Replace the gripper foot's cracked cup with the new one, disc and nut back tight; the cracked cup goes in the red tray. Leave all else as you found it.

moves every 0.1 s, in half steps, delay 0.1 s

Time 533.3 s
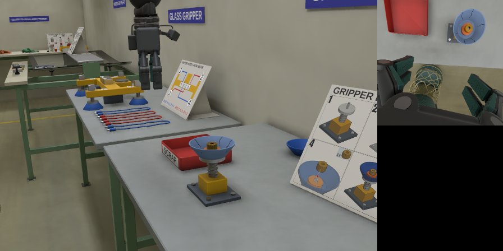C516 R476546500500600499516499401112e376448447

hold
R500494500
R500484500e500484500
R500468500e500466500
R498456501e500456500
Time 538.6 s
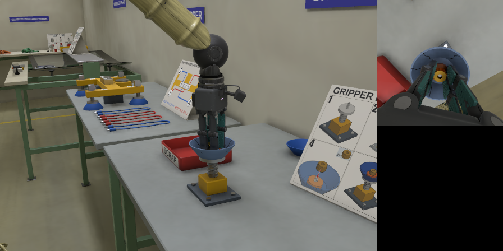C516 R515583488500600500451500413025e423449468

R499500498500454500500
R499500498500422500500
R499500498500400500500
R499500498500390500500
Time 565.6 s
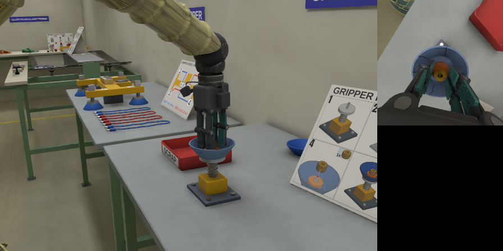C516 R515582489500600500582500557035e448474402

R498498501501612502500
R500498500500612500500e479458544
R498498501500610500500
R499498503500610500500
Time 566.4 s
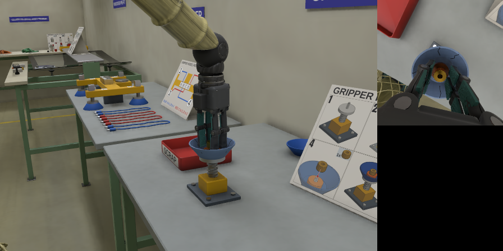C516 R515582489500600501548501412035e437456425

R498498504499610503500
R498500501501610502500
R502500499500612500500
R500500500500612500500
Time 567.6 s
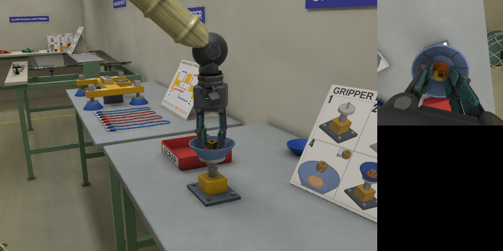C516 R515582489500600500406500533026e421449473

R500498500500396500500
R500498500499384498500e528496408
R499498503502386499495
R501498502502386499500
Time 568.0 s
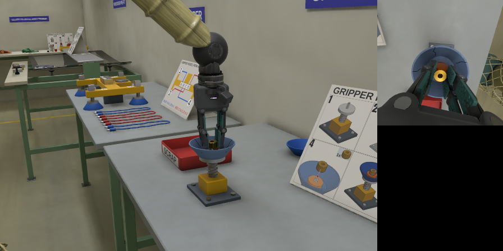C516 R515582489500600499404500472025e425448461

R501498502502386499500
R501498502500388500500e533516408
R501498502502388499500
R501498502502386499500
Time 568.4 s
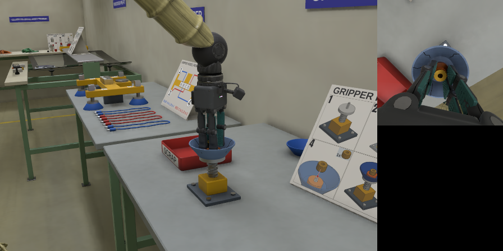C516 R515582489500600499466499406025e433451438

R501498502502386499500
R501498502500386500500e532536415
R501498502500386500500
R501498502502388499500
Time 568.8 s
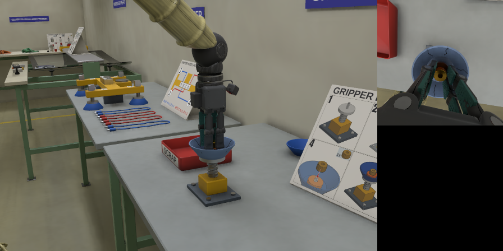C516 R515582489500600499539499408025e438456426

R501496502502388499500
R501496502502386499500e527548434
R500498500500386500500
R500500500500388500500
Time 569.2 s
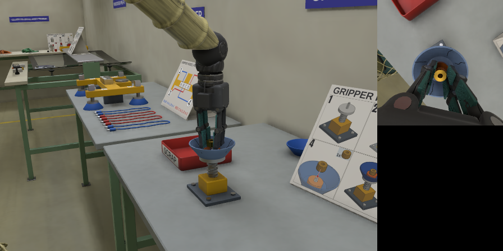C516 R515581489500600500594500467025e443465411

R500498500500388500500e524548449
R500496500500388500500
R500498500500390500500e518546460
R500500500502390499500
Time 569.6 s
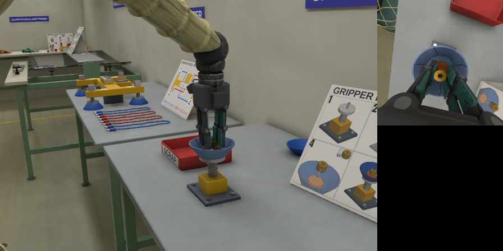C516 R515581489500600500582500557025e449477399

R498500501501390497500
R498498501499394498500e514538471
R498498501500428500500
R502500499500472500500
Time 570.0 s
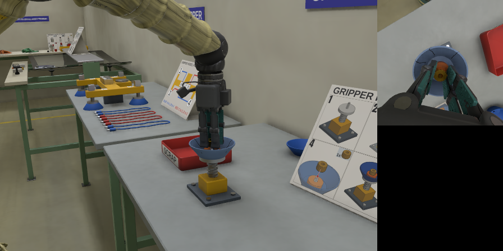C516 R515581489500600500518500598025e452485393

R500500500
hold
hold
hold
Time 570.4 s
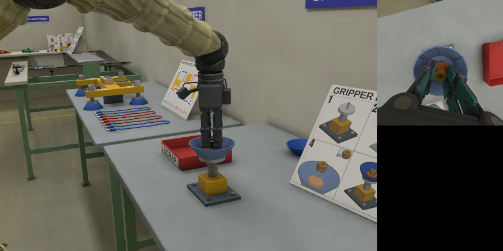C516 R515581489501600500512500599025e452485393

R503476498
R508450493500502500500
R514428480500504500500
R520424463500506500500e479482475
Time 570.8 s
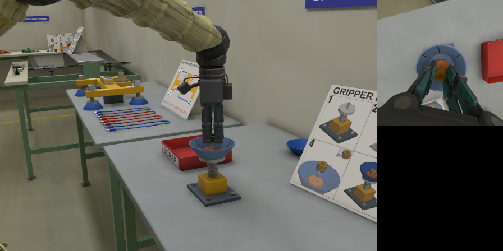C516 R516574488500600500513500599025e449481392

R515448438500506500500e477494456
R505484421498508501500
R490522414500508500500
R477550416500510500500
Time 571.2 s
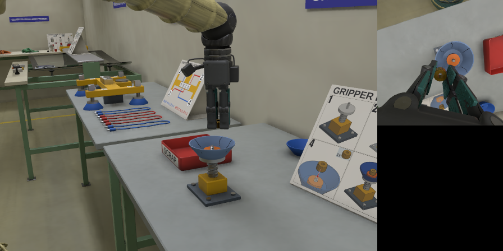C516 R519566474500600500519500598025e443481380

R472570424498510501500e481528435
R470580435498510501500
R468588447500510500500
R465590455500510500500
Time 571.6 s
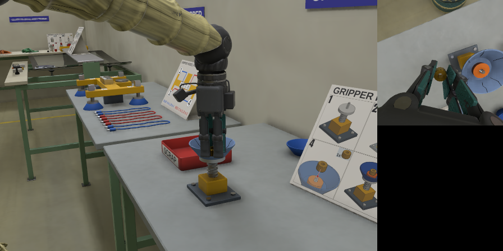C516 R512582458500600500526500597025e440487368

R464594465498510501500e498534469
R463596475500508500500
R465594488500508500500
R470584496500506500500e513526499
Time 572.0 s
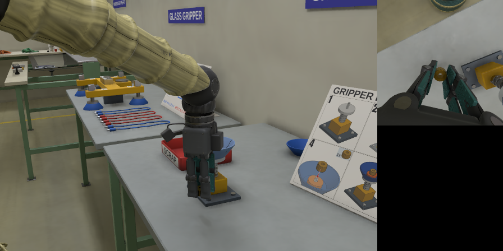C516 R505603451500600500532500595025e440494363

R479562503e515526503
R492538502500502500500
R498516501
hold
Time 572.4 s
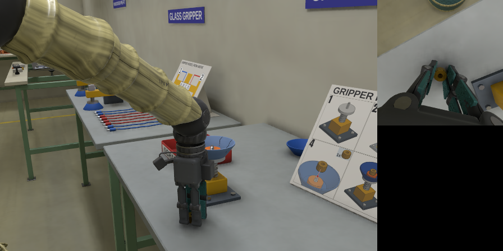C516 R501615451500600500535500594025e443497364

hold
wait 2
R498496501
hold
hold
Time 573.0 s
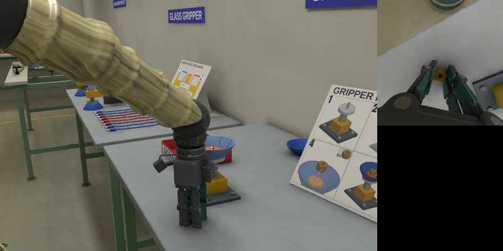C516 R501614451500600500535500594025e442497364

hold
R501500502500500500515
hold
hold
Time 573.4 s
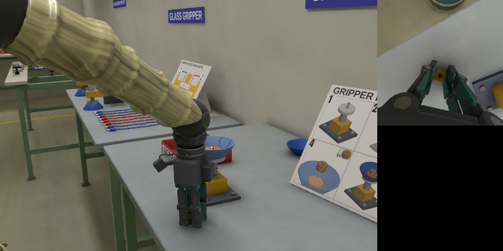C516 R501614451500600500535500594037e443497364

hold
R498496501
R500480500
R503462498
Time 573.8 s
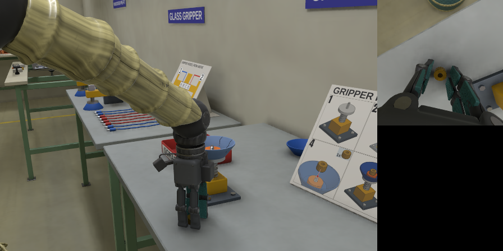C516 R501613451500600500535500594040e442496364

R522452494498504497500
R541450491497508490503
R559442494495512487500e495472515
R568434502492514486500e501470527
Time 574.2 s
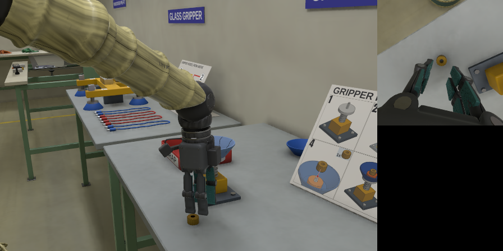C516 R509602449506600498540499592043e440491365

R569426516490516483500e506460543
R563426529489518481503e507452556
R554426543489518481500e509448568
R549428553489518481500e511448579
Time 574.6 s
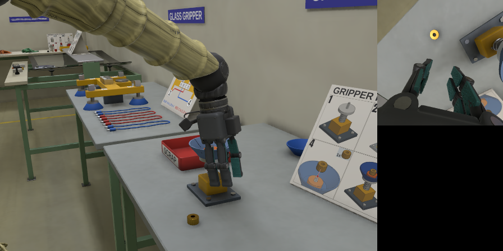C516 R522588453516598491550500587046e441485372

R539432565486520480500e512448590
R527438575486520480500
R506448584487518482500
R486460589486518483504e502454605
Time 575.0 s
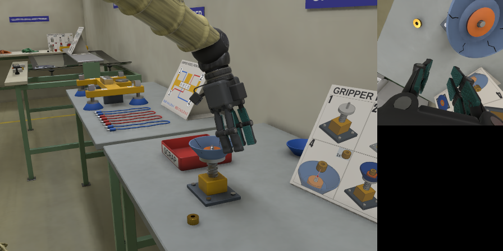C516 R529573470528593477563500578046e444471397

R463480584487516485500
R447500572489514488500
R445510550491510492500
R455514530494508494500
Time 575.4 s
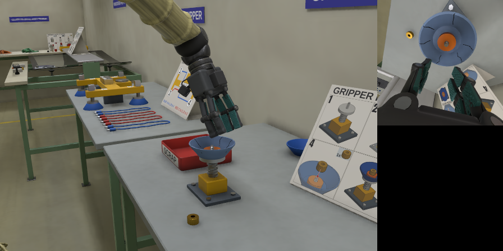C516 R520571485534588466571500571050e443463415

R476510511498504497500
R492504502e501502502
R500500500500500500503e502504496
R500500500498500501503e503504498
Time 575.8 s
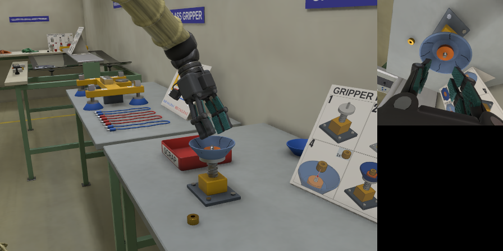C516 R517573487535587464572499569050e442462418

R498500501498500501503e502502499
R498500501500500500494
hold
hold
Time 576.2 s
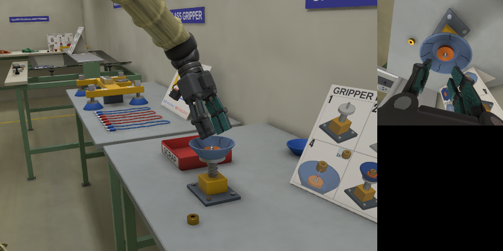C516 R516573487535586464572500569047e442462418

hold
R500516504
R500534504
R502542503
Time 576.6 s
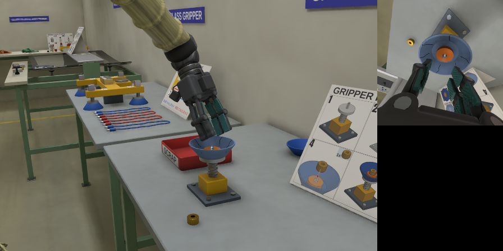C516 R516576487535587464572500570047e444464419

R501538502
R498528501
R498516501
R500506500
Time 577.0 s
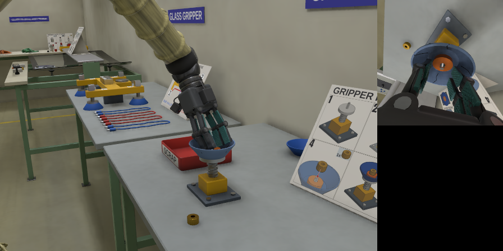C516 R517583487535586464572500570047e446466421

hold
R499500498500500500491
hold
hold
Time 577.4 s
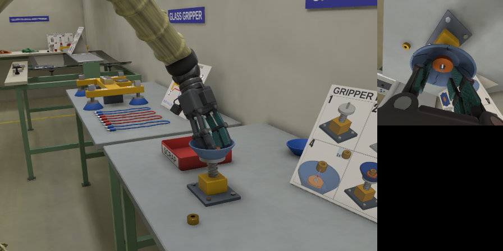C516 R517583487535587464572500570043e446466421

hold
hold
R498500501500500500494
hold
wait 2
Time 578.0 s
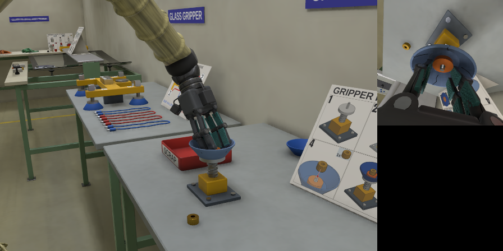C516 R516583487535587464572500570043e446466421

R500478500e496496489
R500454500e488488484
R501436497500506500500e481478488
R503432494500512500500e480476493
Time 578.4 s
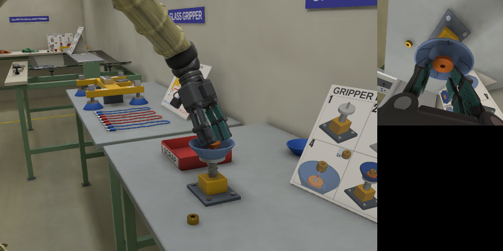C516 R517575487535587464573500568043e443463419

R516438479500516500500e482482489
R531452462500522500500e490492487
R546482439500528500500e506510487
R555514427500532500500e519524489
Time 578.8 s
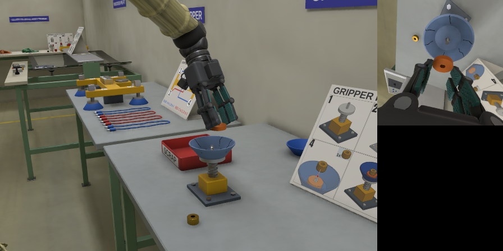C516 R523565479528587459583499556043e442462416

R555538427498536501500e528536493
R552550434500536500500
R546560439500536500500
R543566443499536498500
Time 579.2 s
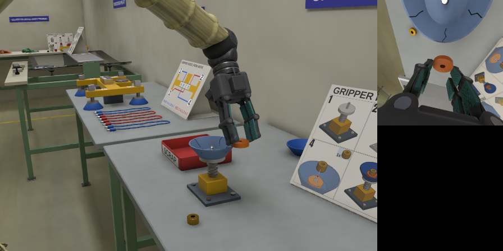C516 R534575464515587453595500531043e448471415

R539572448499536498500e539556508
R536578454500536500500e541564504
R533588456500536500500e542568508
R528592464499532498500e539570512
